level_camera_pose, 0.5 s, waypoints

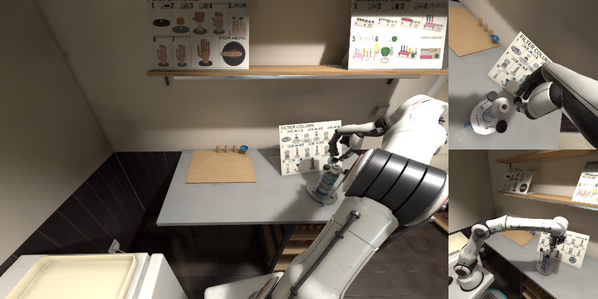R 537 425 560, 2 100 1, -28 0 96, 15, tips 21 48 176, 34 85 178, 9 85 178, -14 57 94, -30 56 84. Base. Camera 1553, 0 57 82, 100 0 0
R634606390502600501472500596015t500500500i500500500m500500500r500500500l500500500 B500500500

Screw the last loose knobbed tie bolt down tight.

R635607390500600500425500566015t500501500i500500499l501500500
